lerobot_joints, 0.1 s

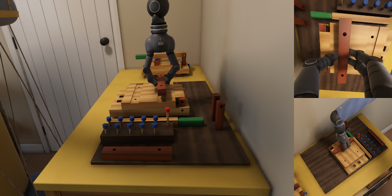R joints 94 35 -126 95 -57 0 -18, 768 -256 144, 0 0 -100, -97 23 0, 24, tips 0 -23 176, 15 23 178, -15 24 178. Torso joints 925. Base. Camera 605 -980 394, 12 91 -40, 98 -17 -8
{"j1.pos": 94.1, "j2.pos": 35.2, "j3.pos": -125.9, "j4.pos": 95.4, "j5.pos": -56.6, "j6.pos": 0.0, "j7.pos": -17.5, "grip.pos": 16, "thumb_x.pos": 0.0, "thumb_y.pos": -23.1, "thumb_z.pos": 175.7, "index_x.pos": 15.2, "index_y.pos": 23.2, "index_z.pos": 177.6, "middle_x.pos": -15.2, "middle_y.pos": 23.6, "middle_z.pos": 177.6, "t1.pos": 925.2, "forward.pos": 0.0, "left.pos": 0.0, "turn_left.pos": 0.0}

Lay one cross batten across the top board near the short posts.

{"j1.pos": 95.6, "j2.pos": 35.0, "j3.pos": -126.7, "j4.pos": 96.1, "j5.pos": -56.6, "j6.pos": 0.7, "j7.pos": -16.8, "grip.pos": 6, "thumb_x.pos": 0.0, "thumb_y.pos": -2.1, "thumb_z.pos": 167.5, "index_x.pos": 15.2, "index_y.pos": 5.5, "index_z.pos": 171.6, "middle_x.pos": -15.2, "middle_y.pos": 7.0, "middle_z.pos": 172.2, "t1.pos": 911.1, "forward.pos": 0.0, "left.pos": 0.0, "turn_left.pos": 0.0}
